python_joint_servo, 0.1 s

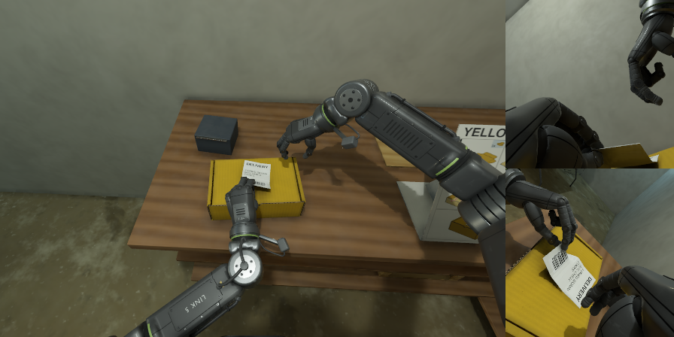R joints 62 39 -60 90 88 -70 -43, 546 -111 970, 9 -3 -100, 12 99 -2, 36, tips 13 15 104, 20 63 105, 5 63 105, -8 34 56, -18 33 50. L joints 4 12 -54 106 -84 -59 103, 478 3 931, 88 -13 -45, -47 -27 -84, 0, tips 13 -36 103, 19 -43 104, 6 -42 104, -9 -36 47, -18 -35 43. Torso joints 755. Base. Head 0 50. Camera 130 -1 1420, 64 0 -77, 0 -100 0
right.servo_j([1.081, 0.678, -1.051, 1.576, 1.531, -1.218, -0.744])
right.gripper.move(0.036)
right.move_thumb(0.013, 0.015, 0.104)
right.move_index(0.020, 0.063, 0.105)
right.move_middle(0.005, 0.063, 0.105)
right.move_ring(-0.008, 0.034, 0.056)
right.move_little(-0.018, 0.033, 0.050)
left.servo_j([0.073, 0.214, -0.951, 1.857, -1.468, -1.034, 1.792])
left.gripper.move(0.000)
left.move_thumb(0.013, -0.036, 0.103)
left.move_index(0.019, -0.043, 0.104)
left.move_middle(0.006, -0.042, 0.104)
left.move_ring(-0.009, -0.036, 0.047)
left.move_little(-0.018, -0.035, 0.043)
torso.move(0.755)
base.move(0.000, 0.000, 0.000)
head.move(-0.002, 0.880)

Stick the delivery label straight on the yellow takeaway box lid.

right.servo_j([1.081, 0.677, -1.052, 1.575, 1.531, -1.218, -0.745])
right.gripper.move(0.035)
right.move_thumb(0.012, 0.015, 0.105)
right.move_ring(-0.009, 0.034, 0.056)
right.move_little(-0.018, 0.033, 0.051)
left.servo_j([0.054, 0.149, -0.948, 1.792, -1.536, -1.119, 1.900])
left.move_thumb(0.011, -0.044, 0.100)
left.move_index(0.018, -0.039, 0.103)
left.move_middle(0.005, -0.039, 0.103)
left.move_little(-0.018, -0.034, 0.043)
